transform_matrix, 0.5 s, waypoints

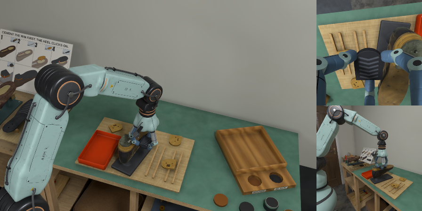R 307 -367 188, -2 0 -100, 82 57 -1, 48, tips 0 -30 146, 24 15 146, -33 20 146. Base. Camera -627 -305 1141, 77 -8 -63, -5 -100 7
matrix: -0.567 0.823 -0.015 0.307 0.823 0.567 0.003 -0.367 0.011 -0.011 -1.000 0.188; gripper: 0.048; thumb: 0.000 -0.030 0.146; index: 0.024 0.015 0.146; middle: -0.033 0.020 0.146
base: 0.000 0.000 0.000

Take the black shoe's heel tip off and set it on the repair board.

matrix: -0.625 0.780 -0.014 0.298 0.780 0.625 -0.002 -0.394 0.008 -0.012 -1.000 0.080; gripper: 0.033; thumb: 0.000 -0.002 0.132; index: -0.008 -0.006 0.124; middle: 0.001 0.000 0.128
